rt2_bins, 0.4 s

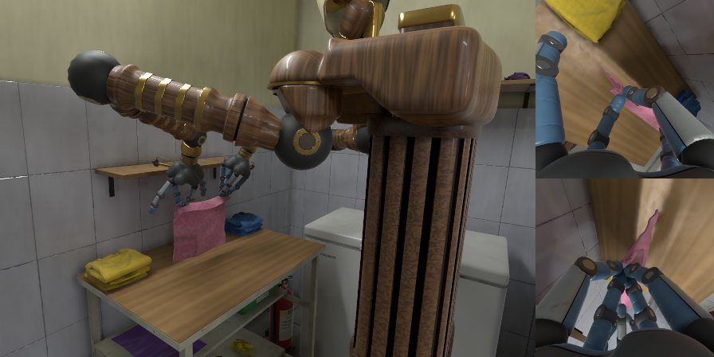R 691 -160 293, 41 27 -87, -73 67 -13, 8, tips 0 -18 179, 9 2 181, -3 10 183, -4 -4 181. L 697 71 292, 43 -11 -90, 90 0 43, 1, tips 0 8 179, 115 0 177, -1 -12 179, -115 0 177. Base. Camera -239 828 592, 56 -81 -17, -82 -58 3

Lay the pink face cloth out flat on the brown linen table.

0 145 128 122 128 121 128 255 128 128 128 128 128 128 128 128 128 128 128 128 145 128 122 128 121 128 255 128 128 128 128 128 128 128 128 128 128 128 128 128 128 128
